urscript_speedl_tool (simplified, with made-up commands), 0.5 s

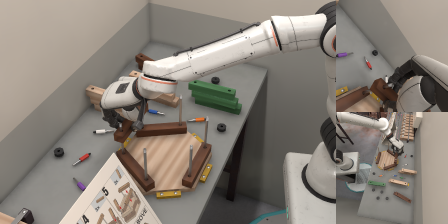R -120 832 907, 11 95 28, -91 -1 40, 23, tips 21 44 176, 33 89 178, 10 89 177, -15 61 80, -31 59 72. Base. Camera 969, 0 65 76, 100 0 0

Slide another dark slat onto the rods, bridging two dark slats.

speedl(in_tool([0.035, 0.000, 0.116, 0.01, 0.01, 0.00]), a=5)
rq_move(239)
set_thumb([0.000, 0.000, 0.000])
set_index([0.000, 0.000, 0.000])
set_middle([0.000, 0.000, 0.000])
set_ring([0.000, 0.000, 0.000])
set_little([0.000, 0.000, 0.000])
set_base([0.000, 0.000, 0.000])
